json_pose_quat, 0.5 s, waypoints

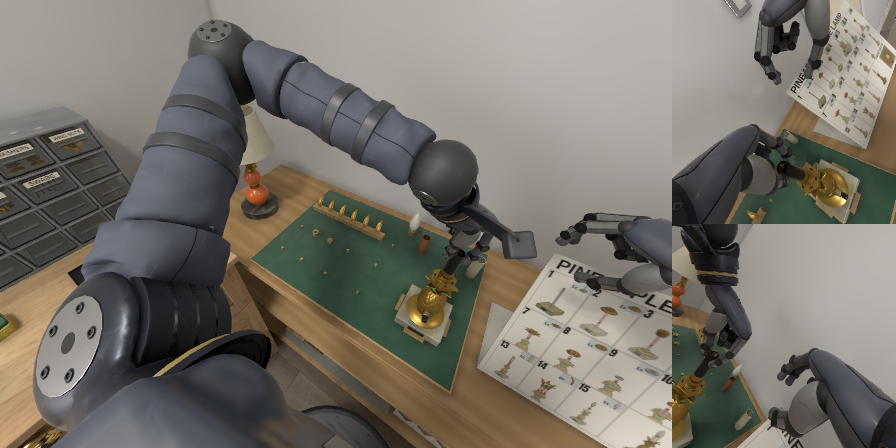R 502 -94 328, 36 35 -86, 61 61 50, 39, tips 15 20 124, 24 74 125, 6 75 125, -10 40 66, -22 39 60. L 456 44 266, 1 1 -100, -89 46 -1, 0, tips 4 -37 125, 27 -56 125, 7 -45 69, -10 -42 62, -22 -41 56. Base. Camera 113 51 612, 55 44 -71, 63 -78 0
{"right": {"position": [0.502, -0.094, 0.328], "rotation": [0.101, 0.371, 0.891, 0.241], "gripper": 0.039, "thumb": [0.015, 0.020, 0.124], "index": [0.024, 0.074, 0.125], "middle": [0.006, 0.075, 0.125], "ring": [-0.010, 0.040, 0.066], "little": [-0.022, 0.039, 0.060]}, "left": {"position": [0.456, 0.044, 0.266], "rotation": [0.007, -0.520, 0.854, 0.001], "gripper": 0.000, "thumb": [0.004, -0.037, 0.125], "index": [0.027, -0.056, 0.125], "middle": [0.007, -0.045, 0.069], "ring": [-0.010, -0.042, 0.062], "little": [-0.022, -0.041, 0.056]}, "base": [0.000, 0.000, 0.000]}

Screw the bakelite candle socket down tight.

{"right": {"position": [0.503, -0.094, 0.328], "rotation": [0.101, 0.374, 0.892, 0.235], "gripper": 0.040, "thumb": [0.014, 0.020, 0.124], "middle": [0.006, 0.074, 0.125], "little": [-0.021, 0.039, 0.060]}, "left": {"position": [0.456, 0.044, 0.267], "rotation": [-0.001, -0.520, 0.854, 0.001], "gripper": 0.013, "thumb": [0.016, -0.028, 0.125], "index": [0.016, -0.067, 0.125], "middle": [0.007, -0.045, 0.068], "little": [-0.021, -0.041, 0.055]}, "base": [0.000, 0.000, -0.001]}
